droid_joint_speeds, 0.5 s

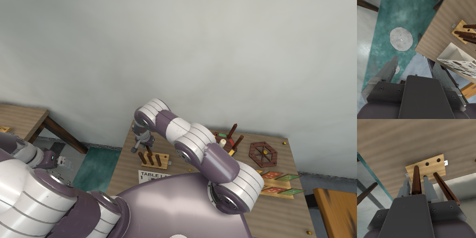R joints -37 72 9 75 -1 23 66, 425 90 162, 1 0 -100, -47 -88 -1, 38. L joints 46 12 23 115 0 31 -46, 280 421 406, -1 -1 -100, 0 -100 1, 94. Torso joints 957. Base. Camera 12 -12 1021, 55 -12 -83, -21 -98 0

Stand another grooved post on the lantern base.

[0.00, 0.00, 0.00, 0.00, 0.00, 0.00, 0.00, 1.00, 0.00, 0.00, 0.00, 0.00, 0.00, 0.00, 0.00, 0.00, 0.000, 0.000, 0.000, 0.000]
